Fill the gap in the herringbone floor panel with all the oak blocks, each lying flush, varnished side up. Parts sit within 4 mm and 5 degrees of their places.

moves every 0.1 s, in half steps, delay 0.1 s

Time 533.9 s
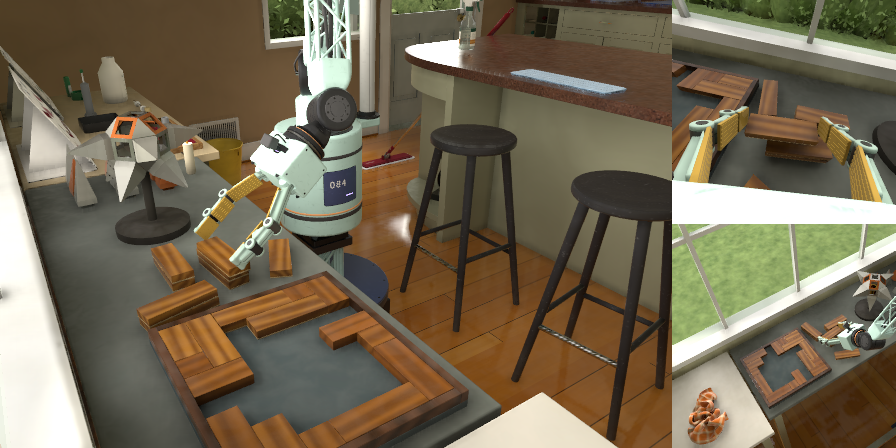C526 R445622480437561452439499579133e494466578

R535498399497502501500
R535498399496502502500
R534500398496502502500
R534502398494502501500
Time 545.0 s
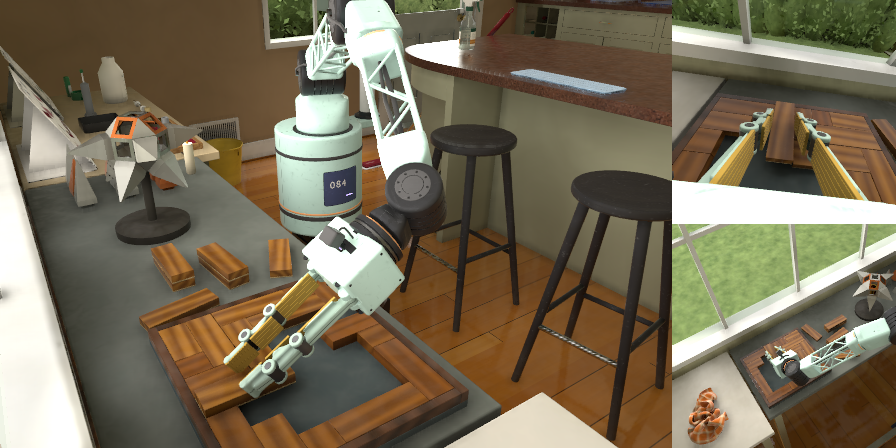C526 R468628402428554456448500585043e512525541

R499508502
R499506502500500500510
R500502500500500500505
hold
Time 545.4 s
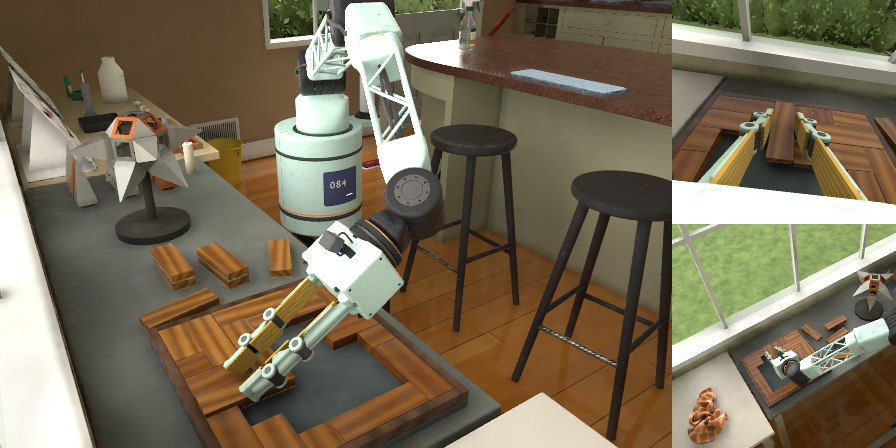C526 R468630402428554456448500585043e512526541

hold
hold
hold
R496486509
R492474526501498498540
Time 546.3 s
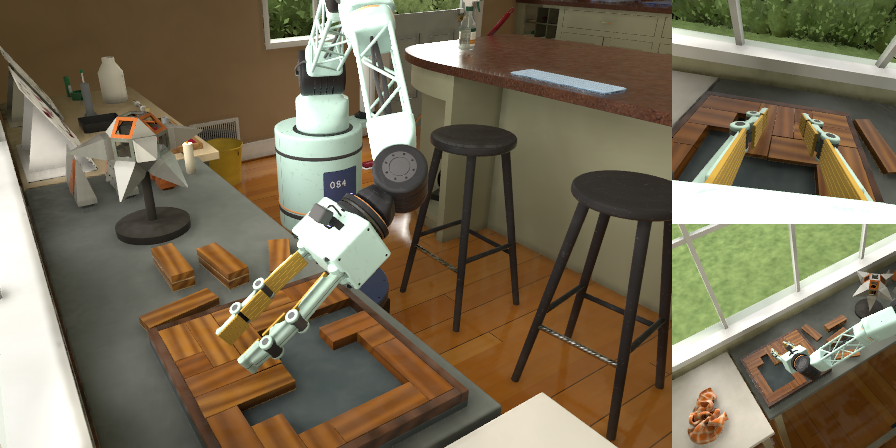C526 R464624415430554453444501583071e509511547

R469494602505500496540
R468494603505500496540
R468496603507500497540
R465498604507500497532
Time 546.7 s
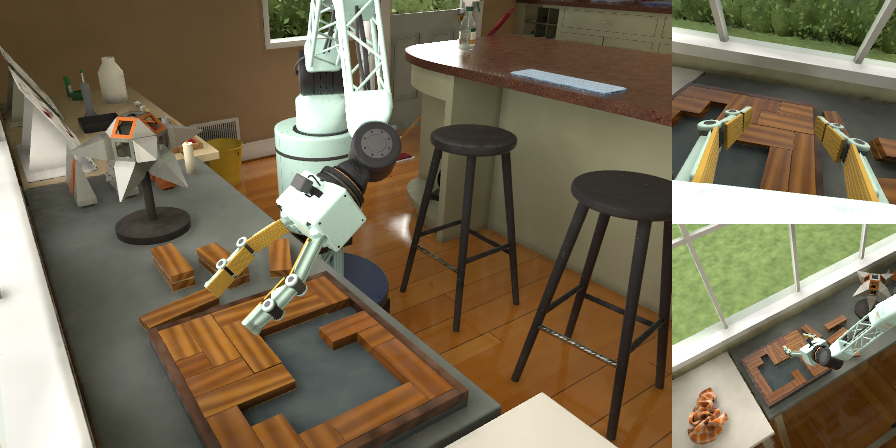C526 R457622437433555450441501581129e505491558

R466498602507502497500
R466500602507502497500
R468500603507500497500
R466500602507500497500
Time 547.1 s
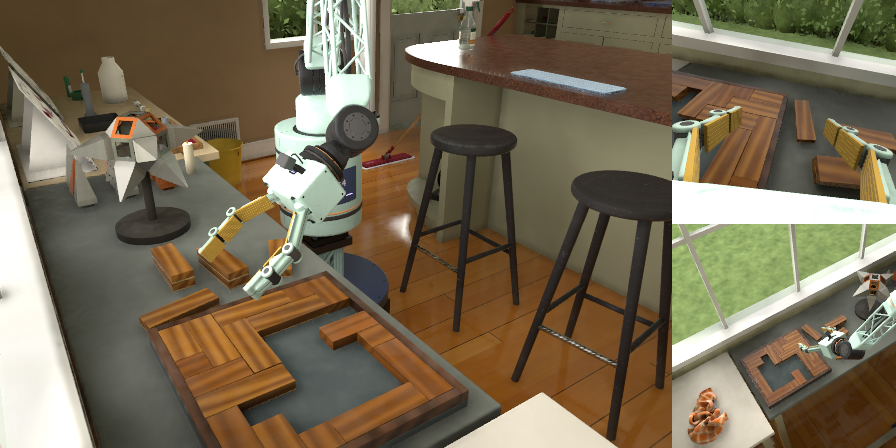C526 R450622460436557449438501579154e499477568

R466502602
R467504601506502499500
R471506588506500499500
R475506575506500499500
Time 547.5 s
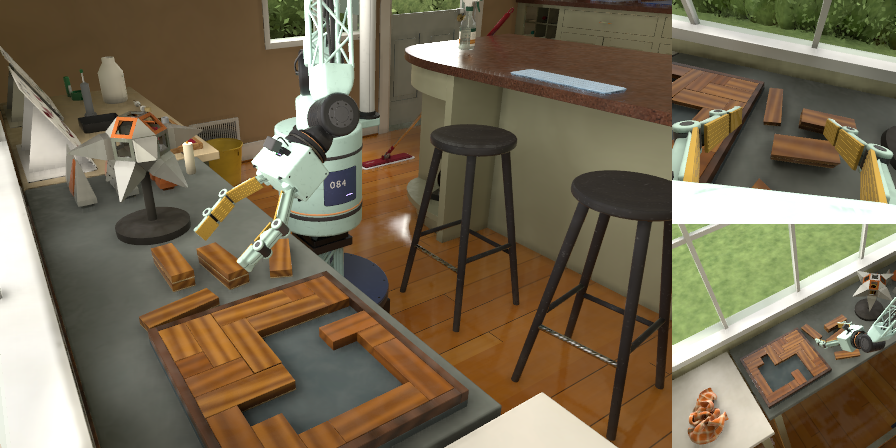C526 R444622482438559448436501577154e494467577

R481512554
R487512537503502499500
R491514518
R496510507
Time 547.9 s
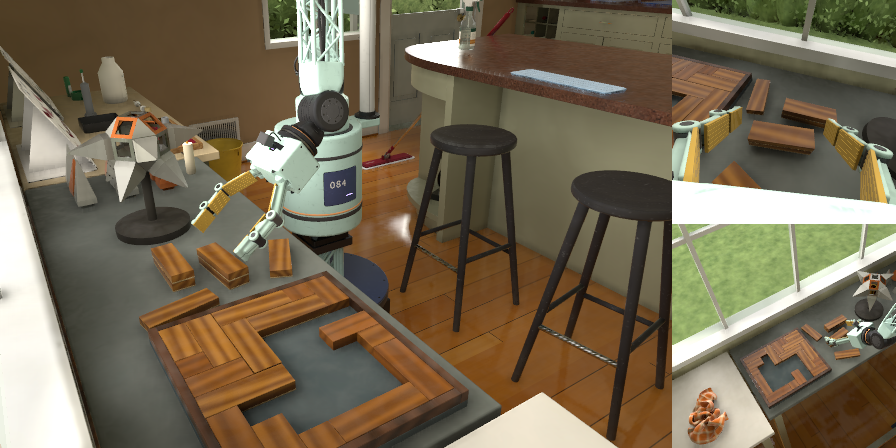C526 R440624493439560448435501576154e491464580

hold
hold
hold
hold
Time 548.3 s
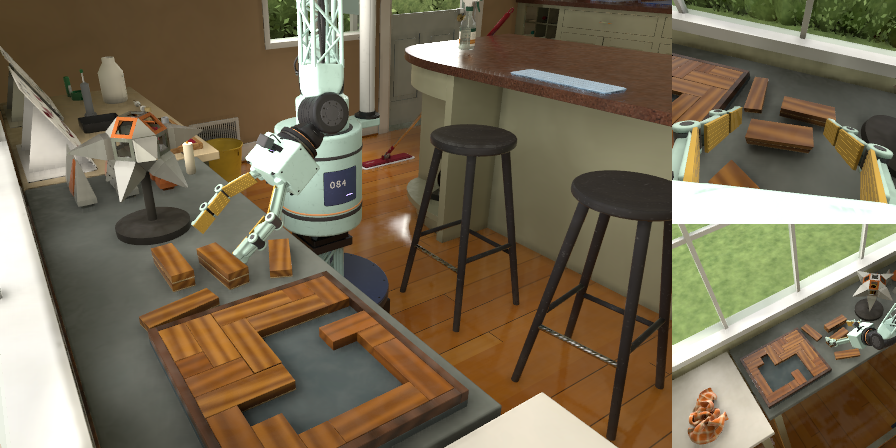C526 R440625493439560449436500577154e491464580

R501510498500502500500
R501520498500504500500
R501524498
R501518498500502500500
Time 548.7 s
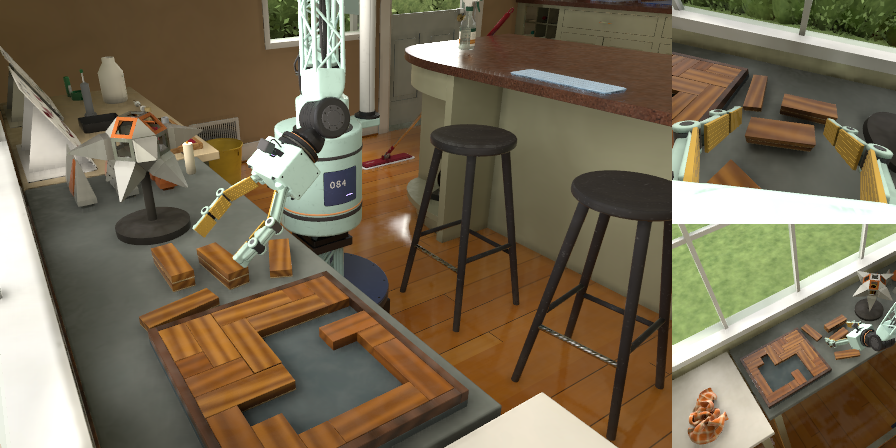C526 R440628493438560450437500578154e491466578

R501514498
R500508500
hold
hold
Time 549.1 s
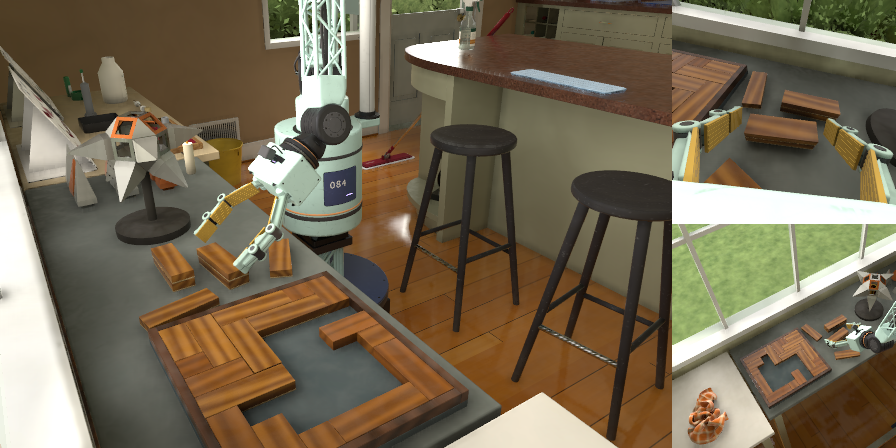C526 R440631493437560450438500578154e492469575

hold
R500500500500500500471
hold
hold
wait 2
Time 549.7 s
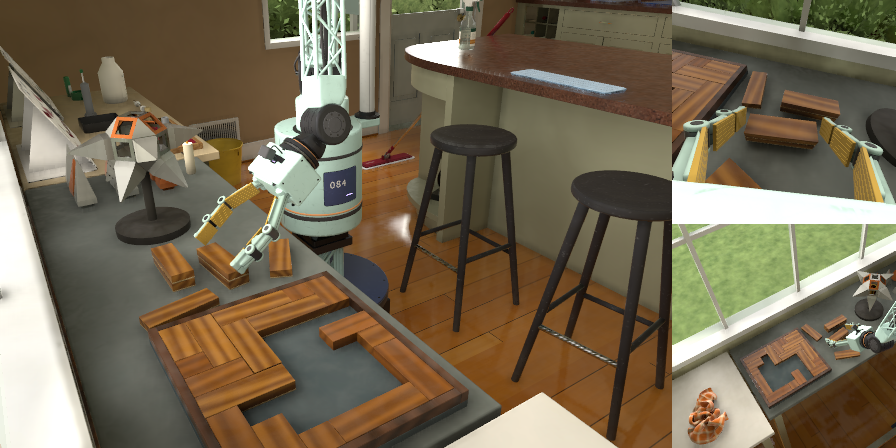C526 R440631493437560450438500578134e492469575

hold
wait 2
R504484493501498498500
R510470481504496498500
R522466459506490494500
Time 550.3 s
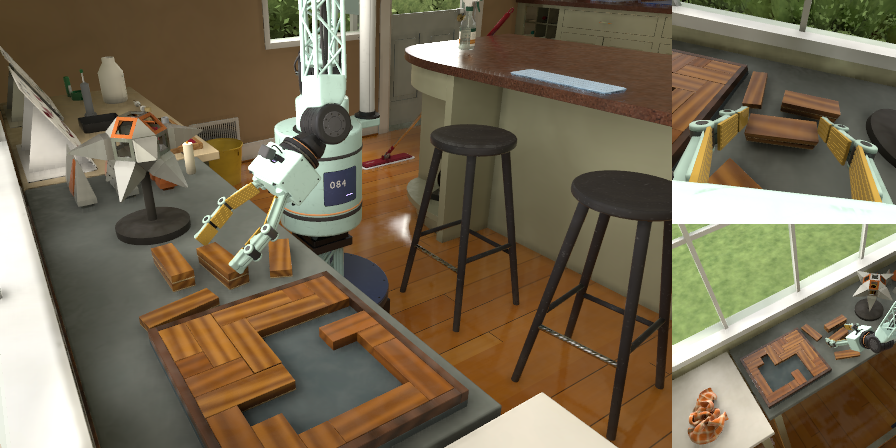C526 R441630492438560450437500578133e492468576

R535472437508482491500
R544478419509474489500
R549482408509468487500
R549488403509466487500
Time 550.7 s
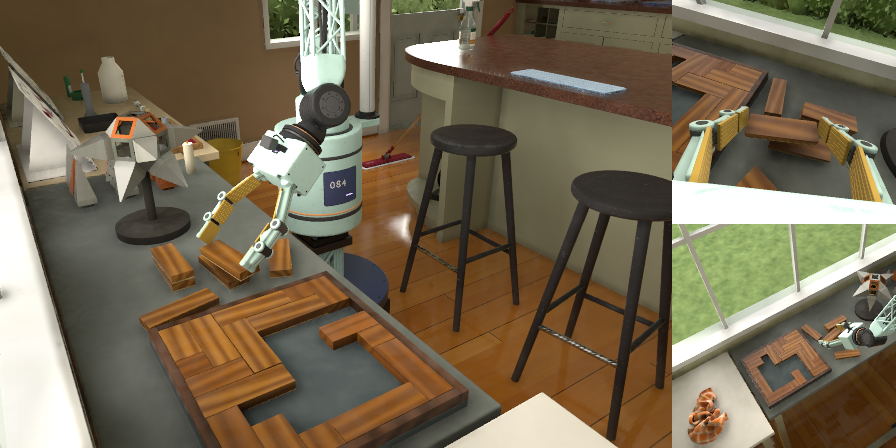C526 R448623480446567448429497570133e491464580

R550492406506464487500
R552494407505462489500
R549494408502460489500
R548494409502460489500
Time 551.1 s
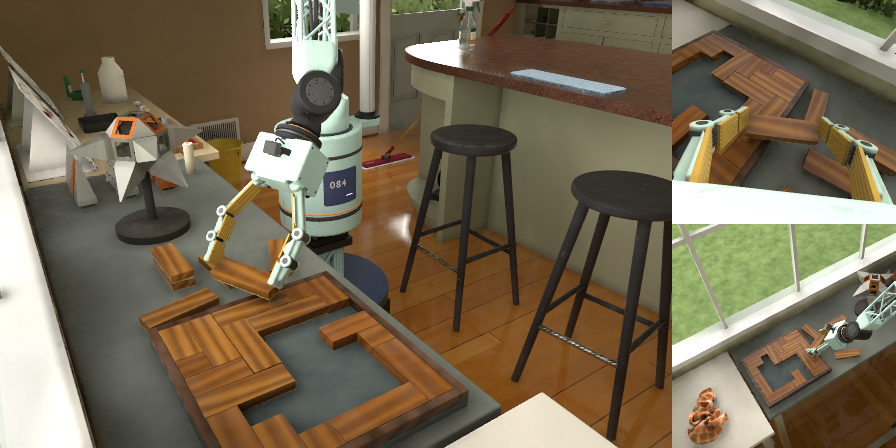C526 R459622459465574443414498551133e488465579

R547496411499460490500
R548494412498460492500
R545492413496460492500
R544492414496462492500
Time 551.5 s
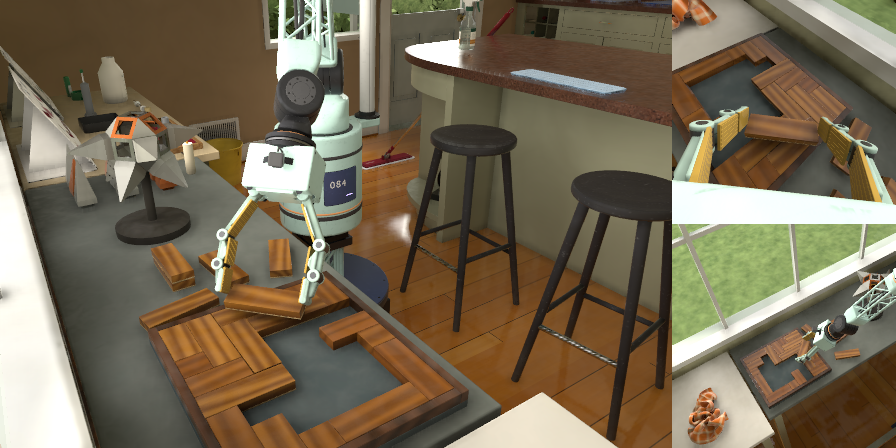C526 R469623441486577438403502525133e484471573

R543486413494464494500
R543492420493464496500
R543480402487464494500
R540494414486462496500
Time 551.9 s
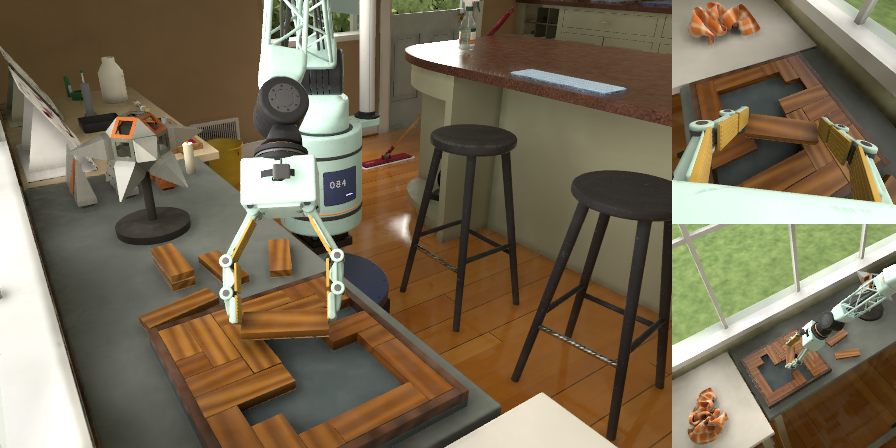C526 R479623425505576436400505498133e480478567

R540502428489462495500
R540498421482462495500
R540502428482464495500
R537504436481468497500
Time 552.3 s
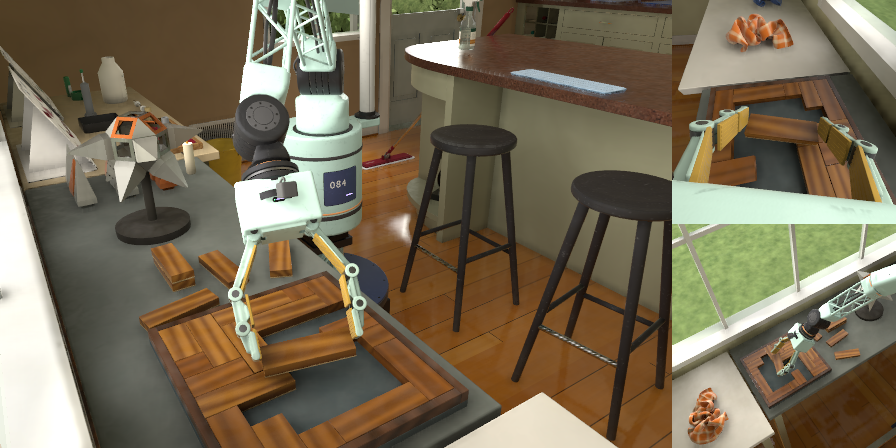C526 R488622408524571434405505470133e476491557

R531504442481472497500
R524508456483478496500
R515512469486486496500
R508512484489492498500
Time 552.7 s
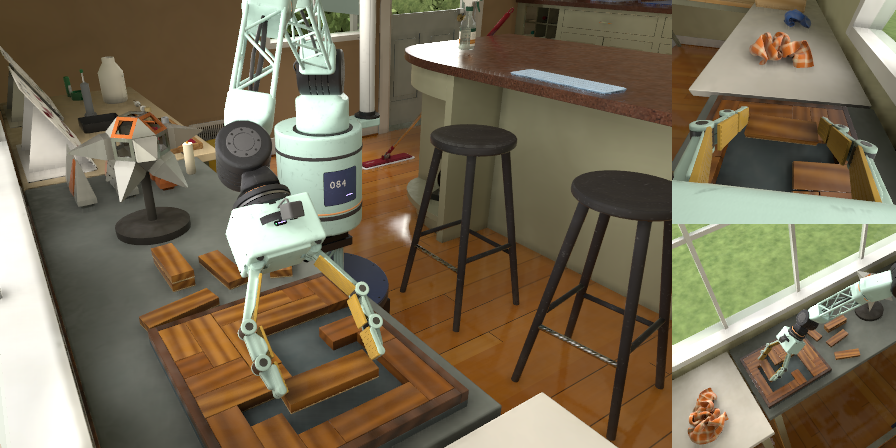C526 R495624395539564434413501450133e473504550

R501514496
R499512502
R499508502
R500504500
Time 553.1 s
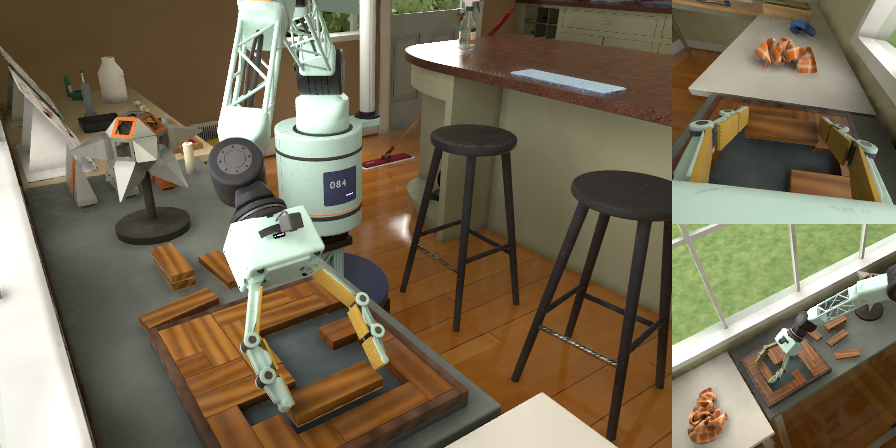C526 R496626393542560432415500447133e472508548

hold
hold
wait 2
R500502500
R500506500
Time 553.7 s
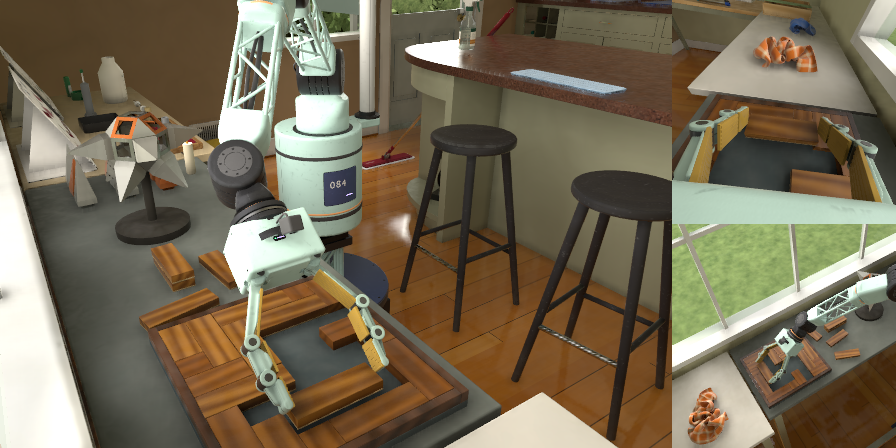C526 R496627393542560432415500447133e472508548

R501508498
R501508498
R500508500
R500508500
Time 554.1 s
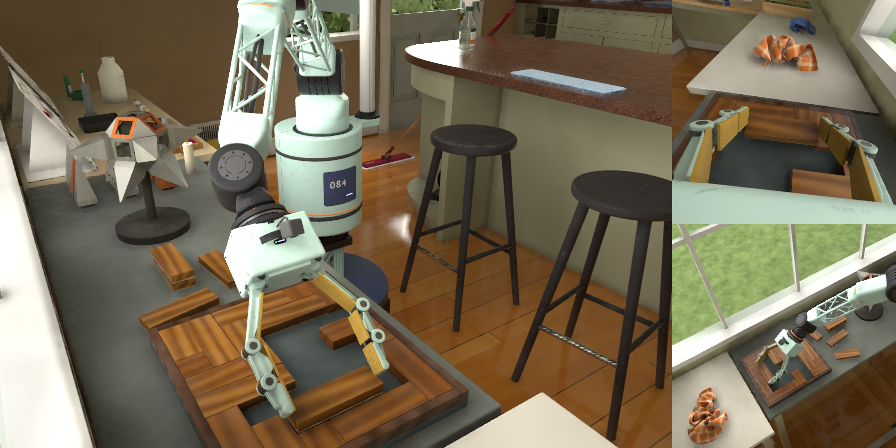C526 R496628393542561432415500447133e472510547

R499510497
R499512497
hold
R500506500500500500510
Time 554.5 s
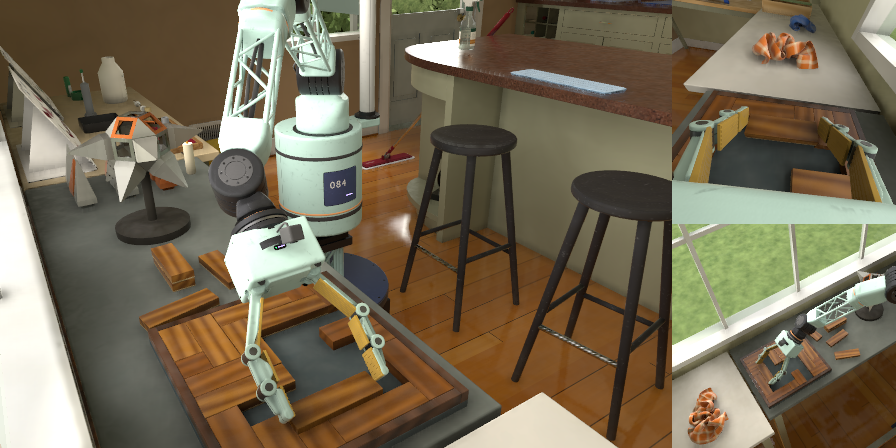C526 R496630393542561432415500448133e472511546

R500504500501500498506
hold
hold
hold
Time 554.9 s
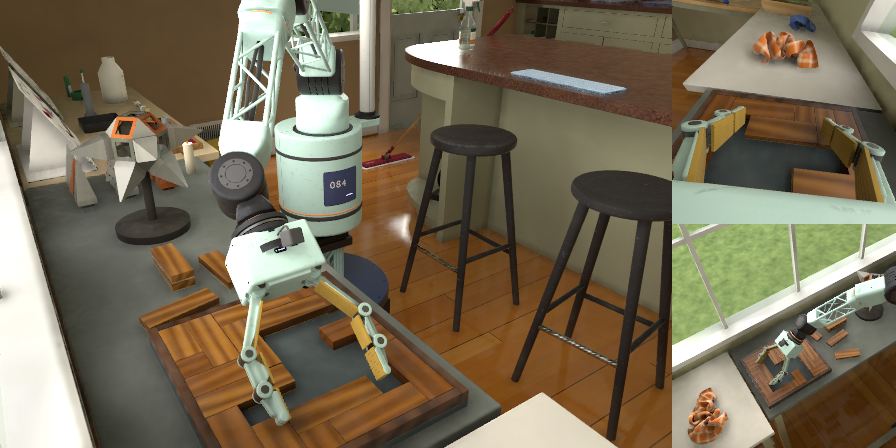C526 R496631393542560432415500448143e472511546

hold
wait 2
R499486509
R496472521500502500500
R488466547500506500500
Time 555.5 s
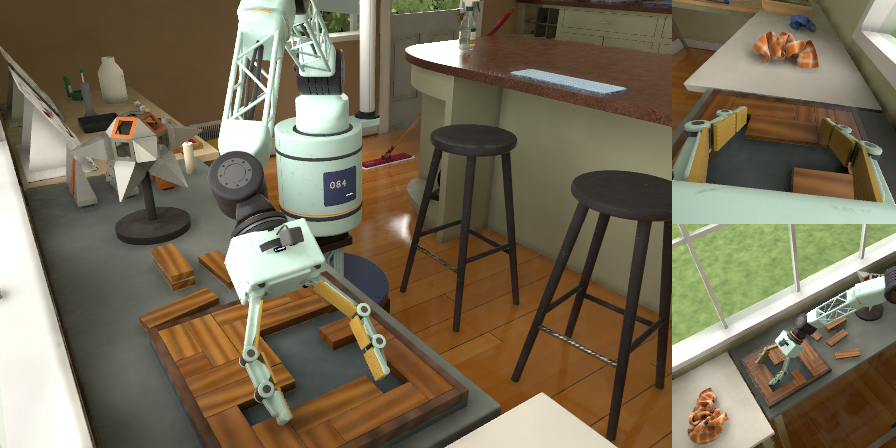C526 R496630393542560432415500448140e472510547

R482474572500508500460
R477482590500510500460
R476490599502510501460
R477494604503508502460
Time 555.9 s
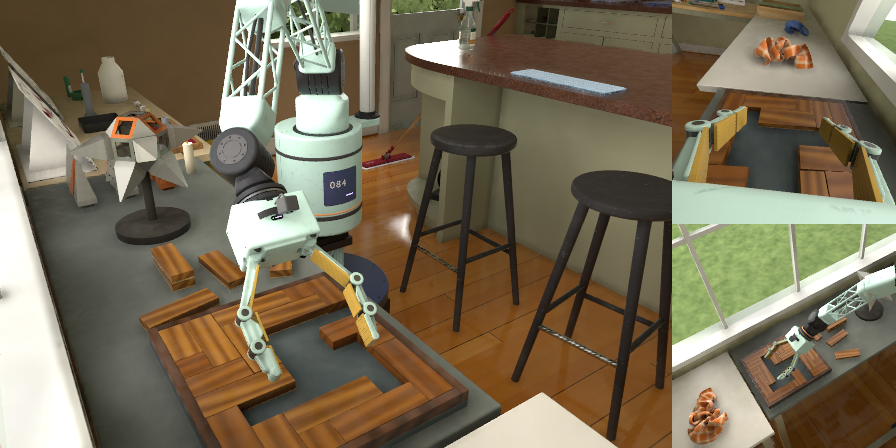C526 R492624408537559428411500454134e471495555

R475498603504508501460
R475502603504508501460
R476502602504508501465
R478502603506508499500
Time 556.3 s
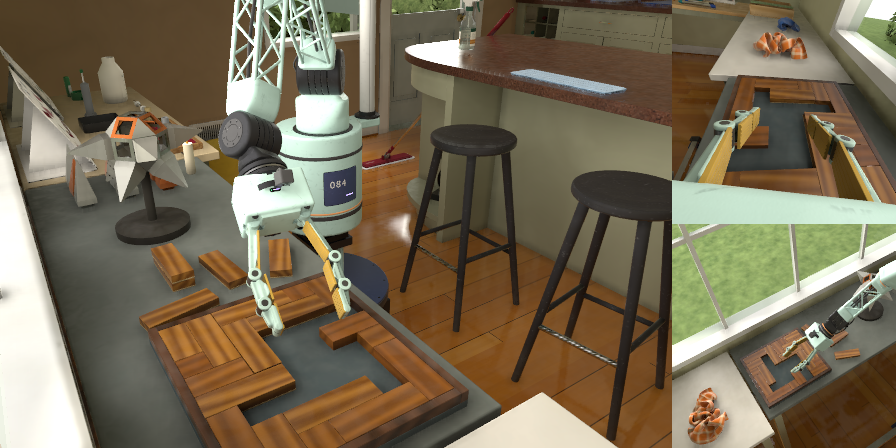C526 R486623430531559425408499461089e470480566

R479502601506510499500
R476504602504510501500
R476506602504508501500
R475506601504508501500
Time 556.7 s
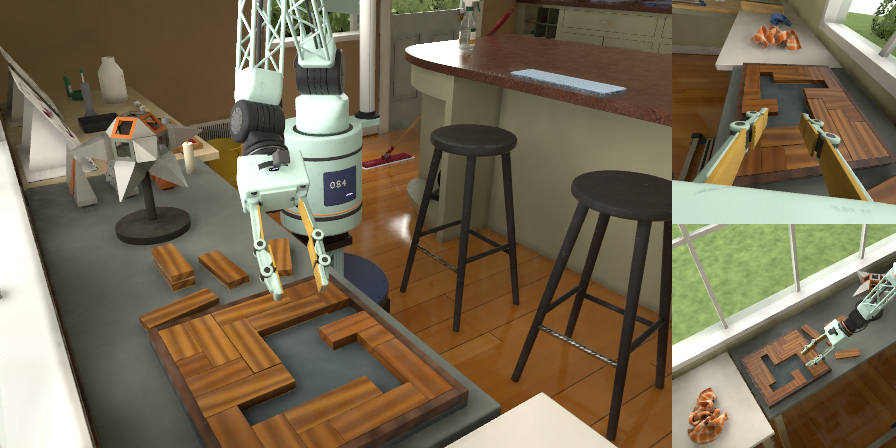C526 R481623453525559423405499469064e469470575

R477506600503510499500
R476504602503510499500
R475506601504510501500
R476506599503510499500
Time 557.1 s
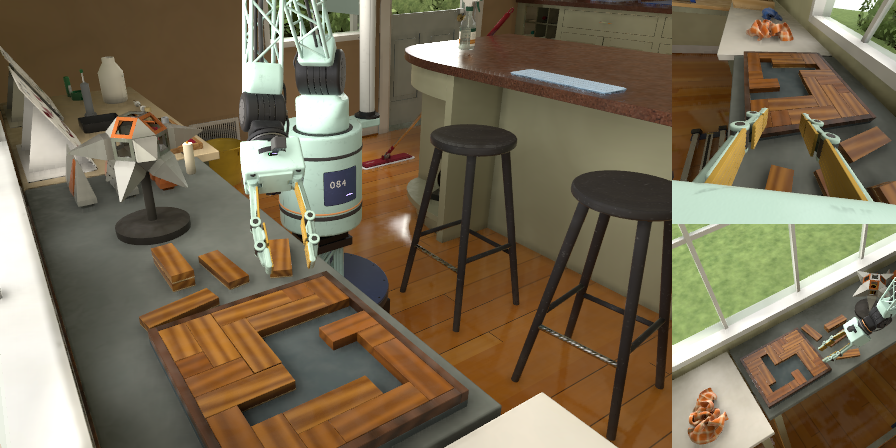C526 R475624476518559422403500477064e467463583

R475508596503510499500
R477508586502508501500
R483510573502508501500
R488514552503506499500
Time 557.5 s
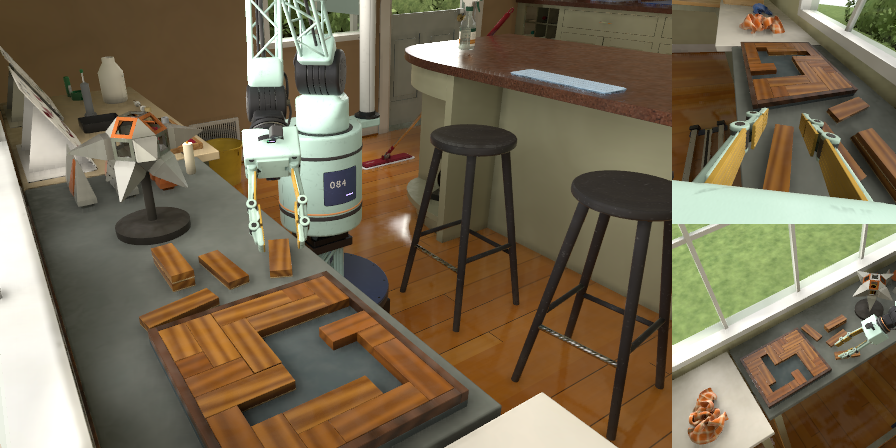C526 R470625497512559421401500484064e465459588

R491514535503504499500
R495512516
R499510504
R500506500
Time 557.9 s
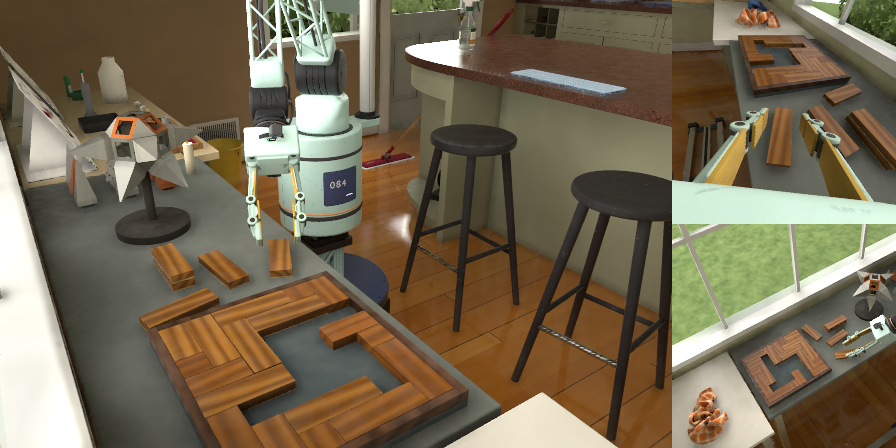C526 R468628506510560421401500488064e463460588

hold
hold
R500510500
R500520500
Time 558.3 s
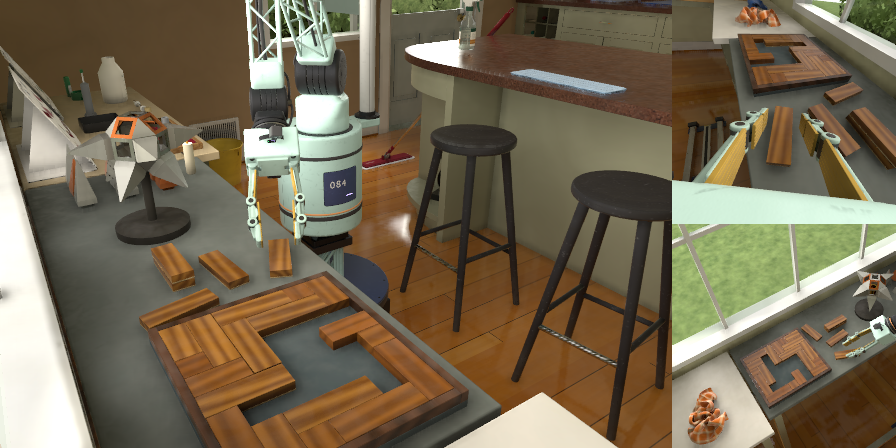C526 R468628506510560421401500488064e463460587

R498522499
R500518500
R500514500
R500508500
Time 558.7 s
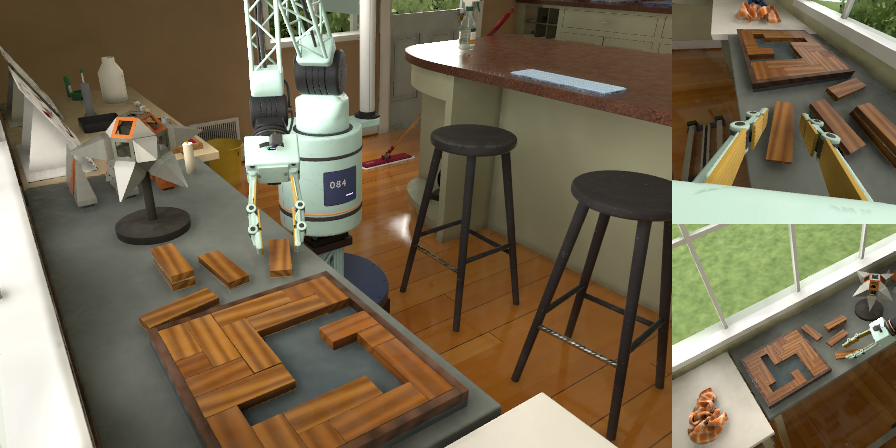C526 R468633506510561421401500488064e462464583

R500502500
hold
R500500500500500500470
hold
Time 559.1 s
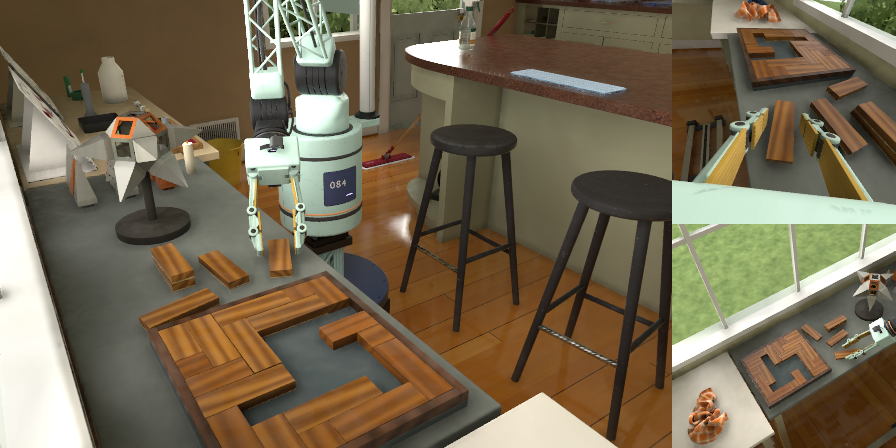C526 R468634505510560421401500488064e462465582

hold
hold
hold
hold
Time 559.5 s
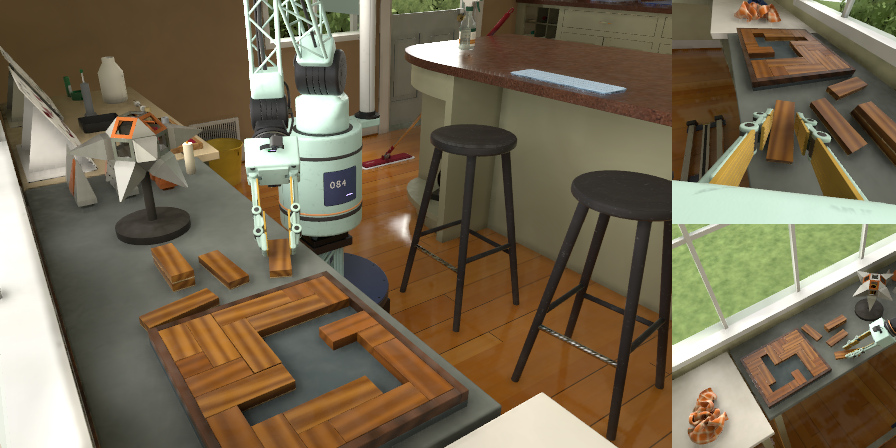C526 R468634506510560421401500488043e462465582

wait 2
R502484497
R505466489500498500500
R514454471500496500500
R523456450500492500500
R533464428500490500500
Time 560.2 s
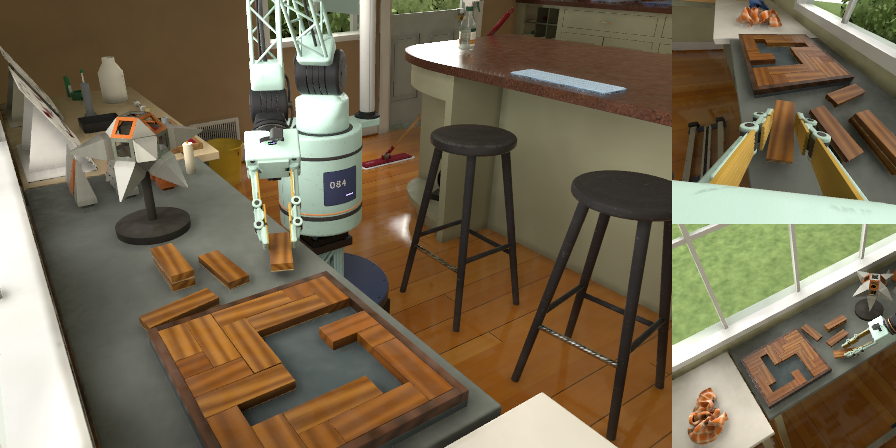C526 R469628503511560421401500486043e464460587

R537474414500488500500
R542482408500486500500
R542486408498486499500
R544492407496488499500
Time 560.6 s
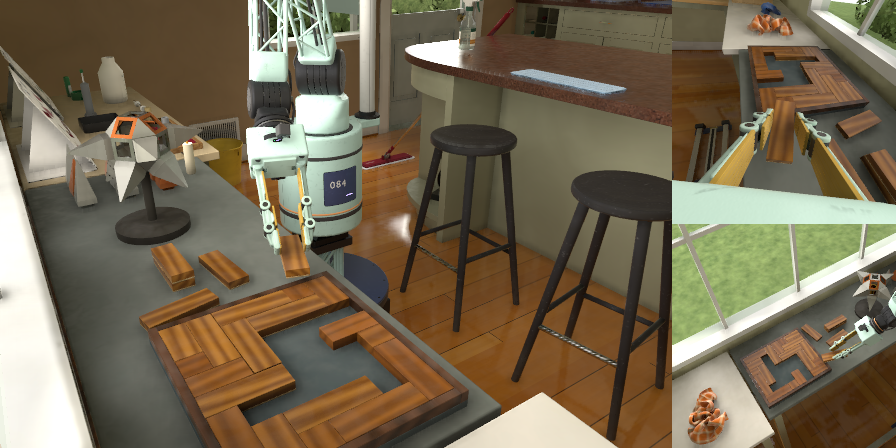C526 R477622485518562423403500478043e469458588

R543496409496488499500
R542496408497488498500
R542498408498486499500
R544500407497486501500
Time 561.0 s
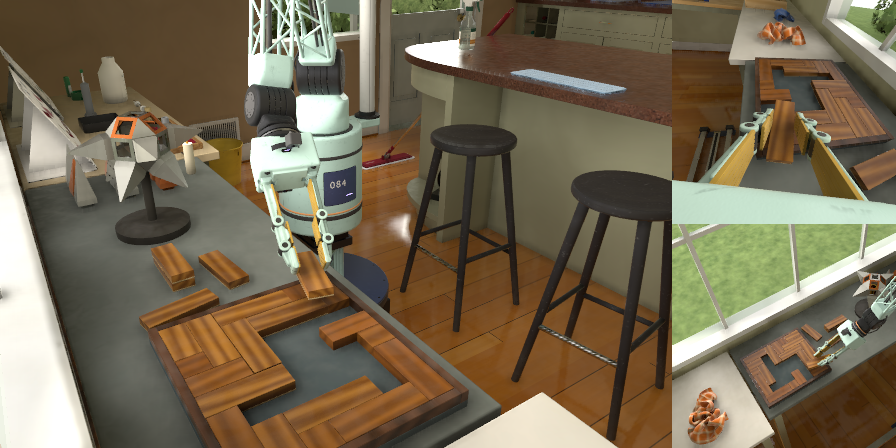C526 R487620464525561425405500468043e473464581

R542500408496488499500
R543502406497488498500
R544502407497488498500
R543502409496488499500
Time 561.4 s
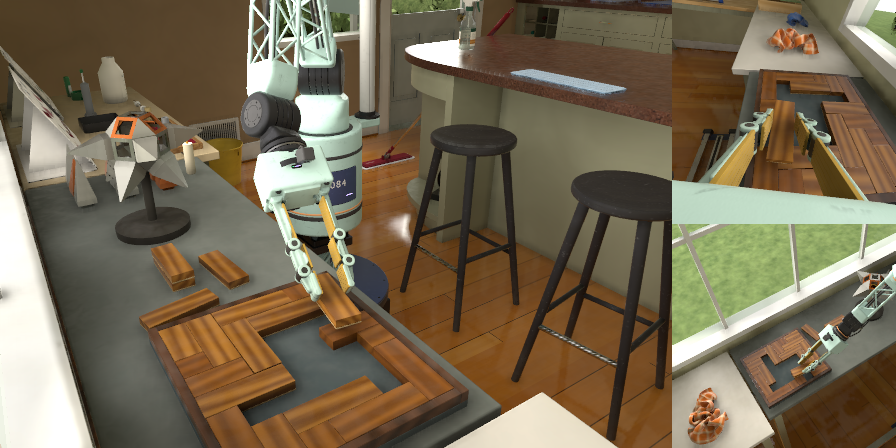C526 R496621443533562428409500459043e476472572

R541504412496488499500
R536506423497490498500
R531506434497492498500
R523508450497494498500
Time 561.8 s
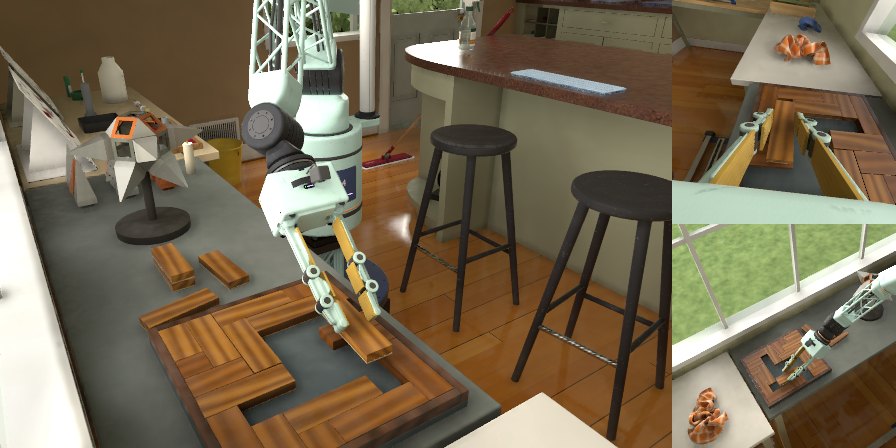C526 R505622424539562432413500450043e478483563

R515514467497496498500
R508512484
R502512497
R499510502
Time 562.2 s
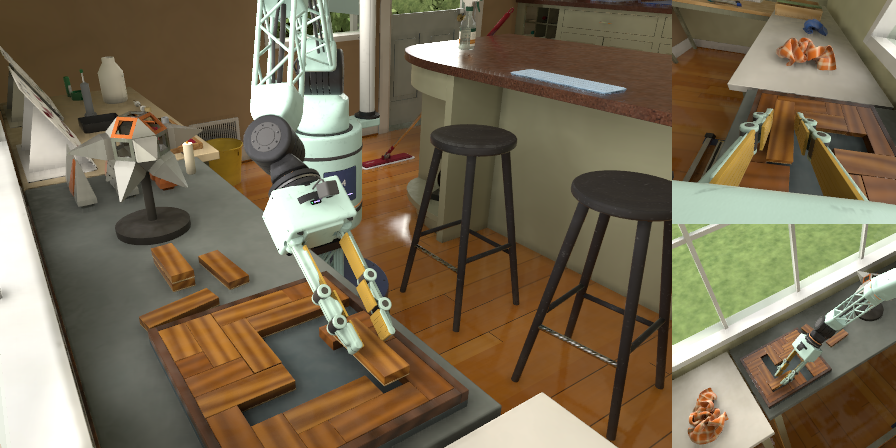C526 R509624416542561433415500447043e479490558

R499508502
hold
hold
hold
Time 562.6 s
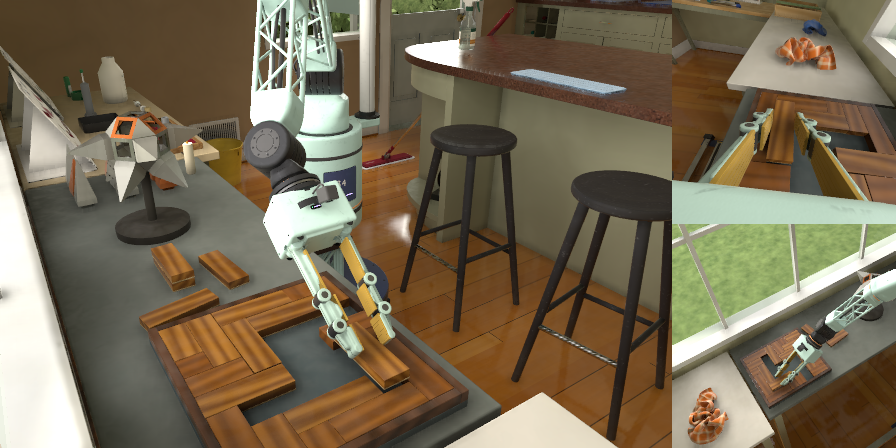C526 R509625416542560432415500447043e479491557

R500502500
R500506500
R500508500
R500508500
R500508500
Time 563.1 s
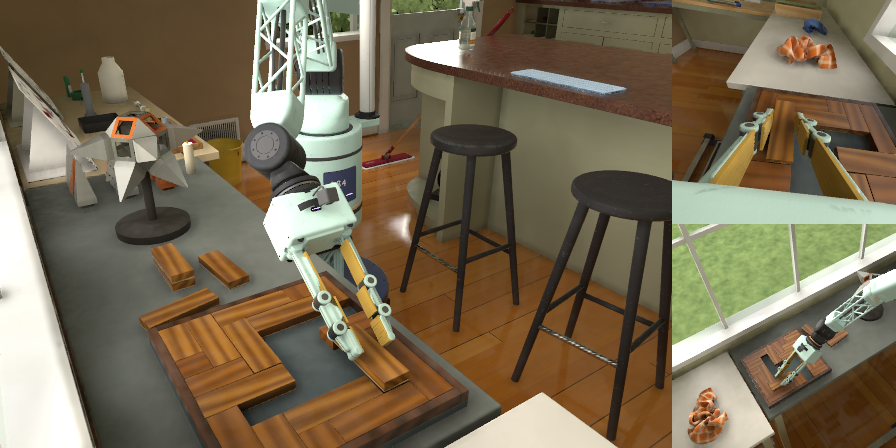C526 R509626416542561432415500447043e479492557

R500508500
R502508501
R502510501
R502510501
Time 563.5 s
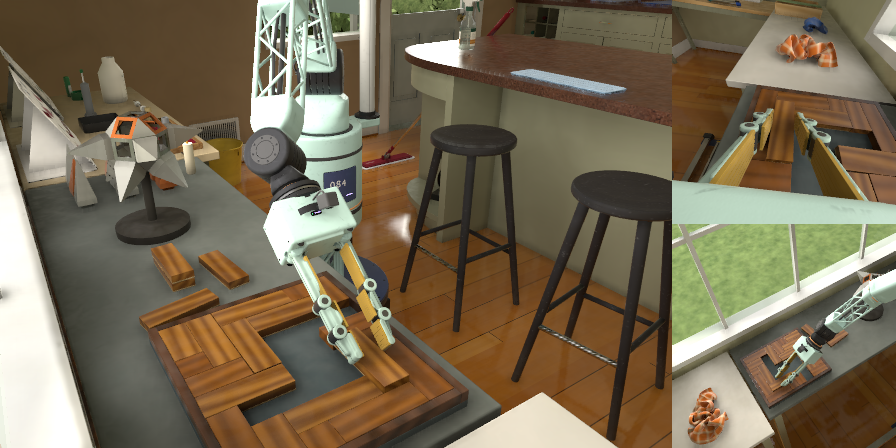C526 R509628416542560432415500447043e479493556

R500508500500500500500
R500504500500500500510
R500502500500500500505
hold
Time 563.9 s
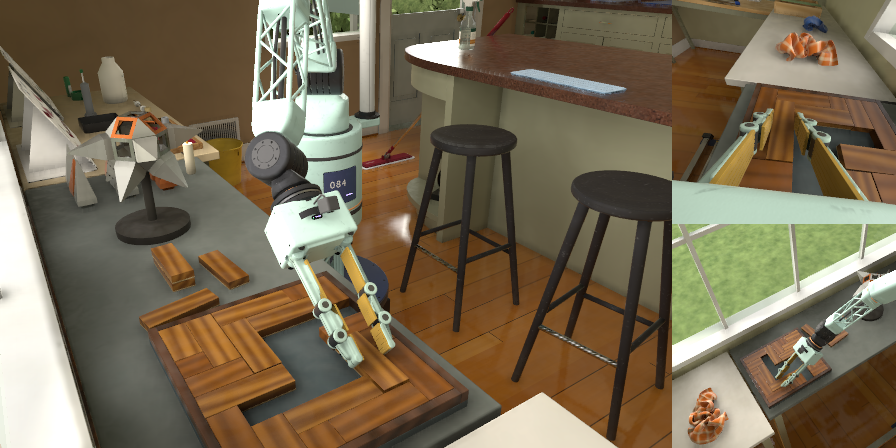C526 R509630416542560432415500448043e479493556

hold
hold
hold
R491490506503504499500
R481478514507508500540
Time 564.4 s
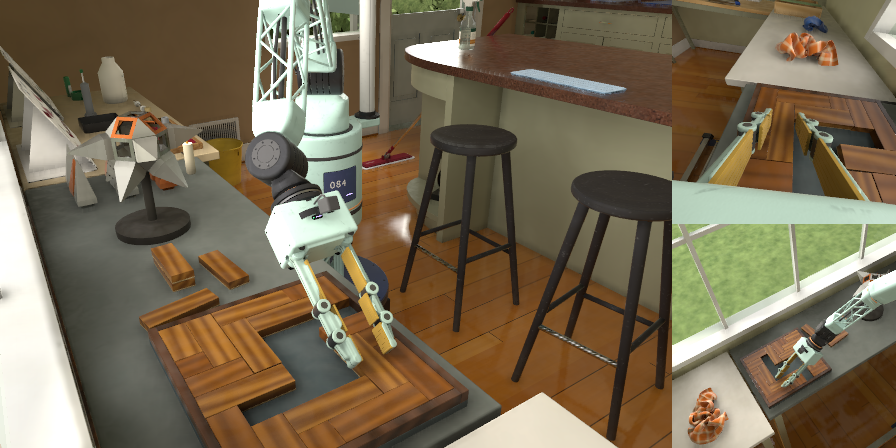C526 R509630416541561432415500448049e479493556

R465472527513516502540
R450480536517524504540
R440486547518528505540
R435492551519532503540
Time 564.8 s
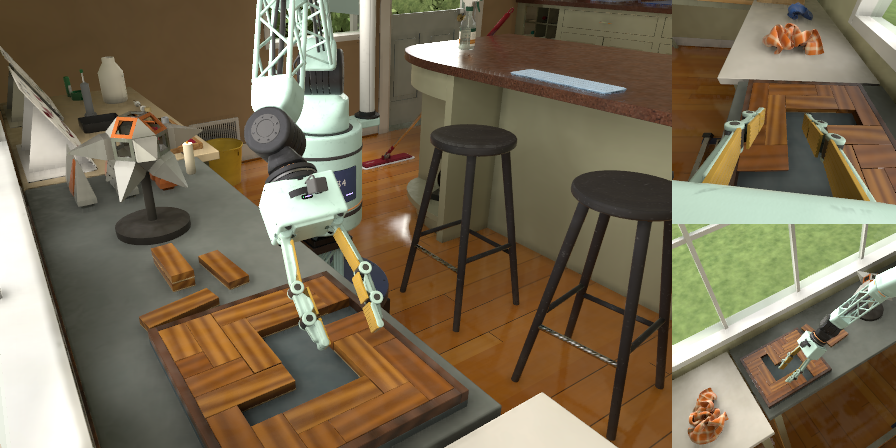C526 R500625423532567433408504461083e479485561

R434492553518534505540
R434498553517534507540
R434498553516534505535
R433500554513536506500
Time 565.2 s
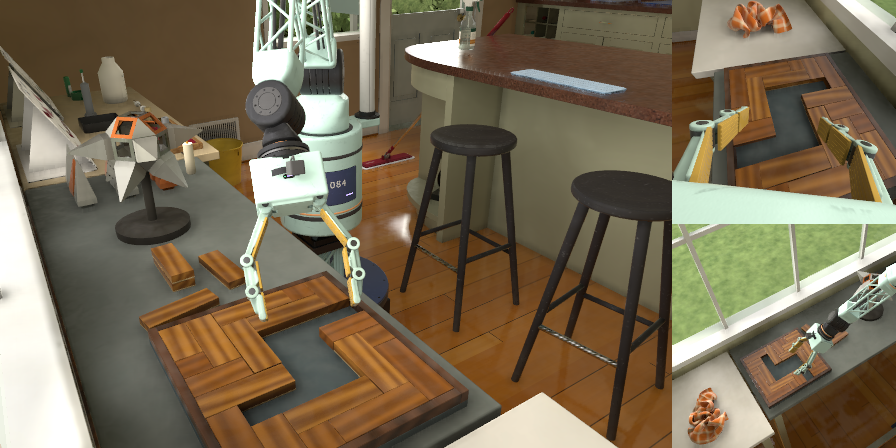C526 R485623434514575435401506485140e479475569

R440502554512534508500
R444504552509532508500
R448508550509530508500
R450506546504528508500
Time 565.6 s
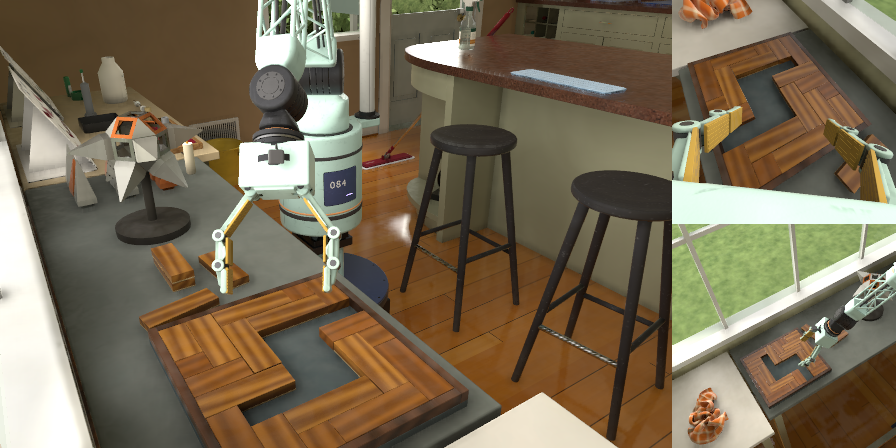C526 R472622444497579439400503509154e480469575

R454506544503526507500
R449504545502528508500
R440506554501532510500
R432502560500536512500
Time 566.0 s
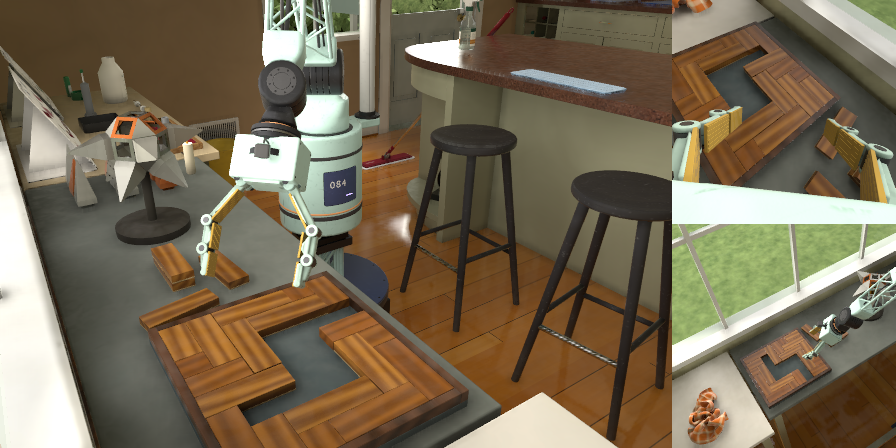C526 R461622453482580442404500529154e480465579

R428502563497538512500
R428502563495538511500
R426502562494538513500
R425502563493538514500
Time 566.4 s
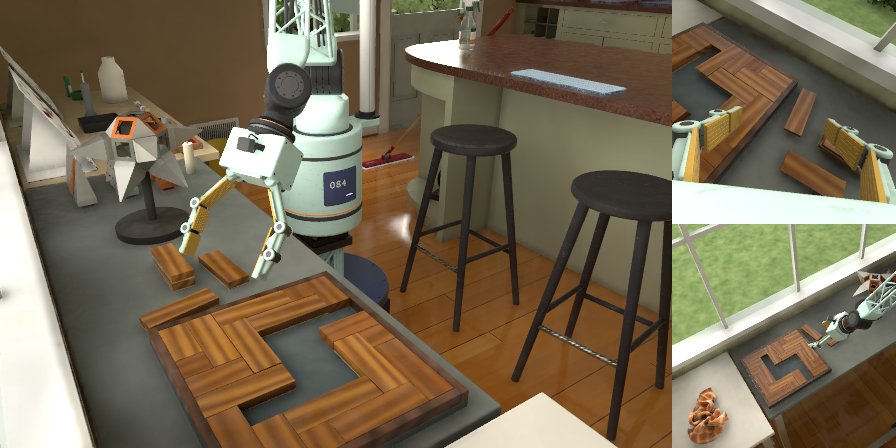C526 R445622467463576446415497553154e481463582

R427502564490536515500
R426502566488534514500
R425504563487534516500
R431506558488530514500
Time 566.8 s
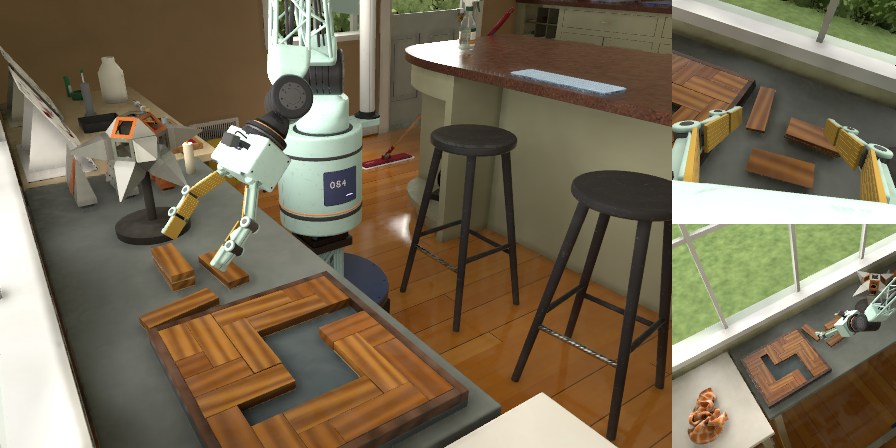C526 R429622481445568451431497573154e480462582

R444506549488524514500
R455506540490520512500
R468512527492516509500
R479512517494510506500
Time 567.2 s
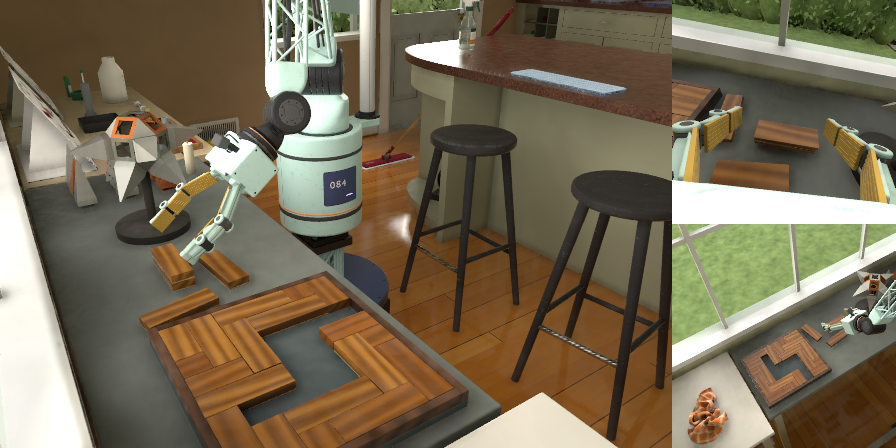C526 R417624491434560455443500582154e478465579

R493512507
hold
hold
R500500500
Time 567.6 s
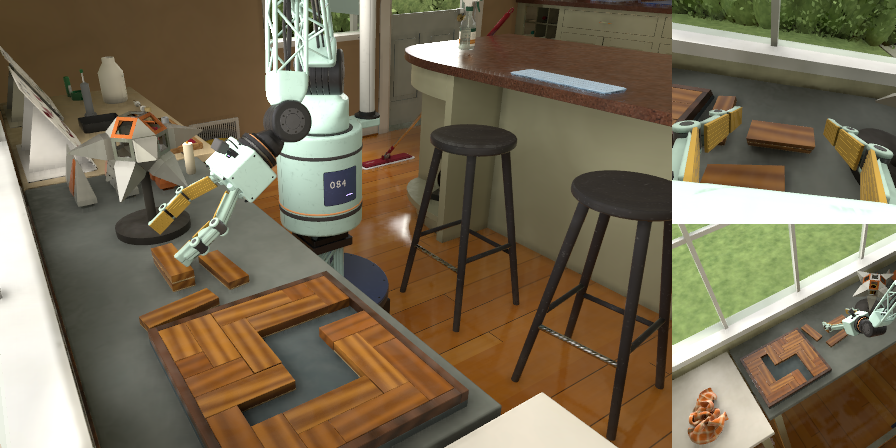C526 R416625492431557455446500584154e478468576

hold
hold
R500510500
R499520502
R500522500
